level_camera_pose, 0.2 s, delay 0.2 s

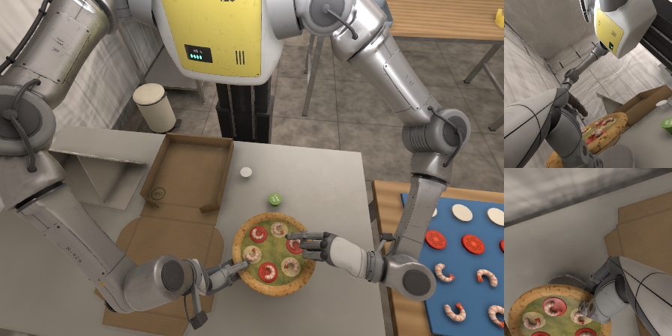R -44 631 117, 80 41 44, -36 91 -19, 7, tips 16 36 134, 26 58 136, 7 60 135, -11 63 131. L 108 615 167, -71 66 23, 63 75 -20, 54, tips 11 -2 134, 17 -98 136, 6 -47 80, -11 -44 71. Base. Camera 1603, -2 84 55, 100 3 0
R489658279580541544464591481007t500500500i500500500m500500500r500500500 L527654292429566523563575480054t500500500i500500500m500500500r500500500 B500500500

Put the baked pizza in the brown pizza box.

R488657281580541544464591481000t500506499i499497499m500498499r500496498 L526653293429567522564574480051t501497500m500500499r500500499 B444425519
